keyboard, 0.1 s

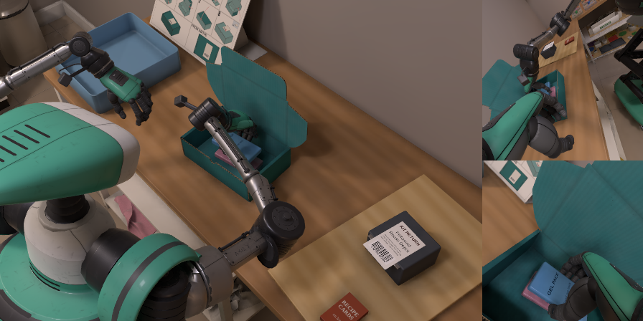R -89 1086 1000, 0 100 0, 62 0 79, 53, tips 15 8 124, 21 76 125, 4 76 126, -13 76 122, -27 88 110. L -350 987 1009, 0 100 -1, -90 0 44, 35, tips 15 -22 124, 21 -72 125, 4 -72 125, -12 -72 122, -27 -74 109. Base. Camera 1157, -5 76 65, 100 6 0

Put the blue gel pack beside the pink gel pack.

R> f8 x15
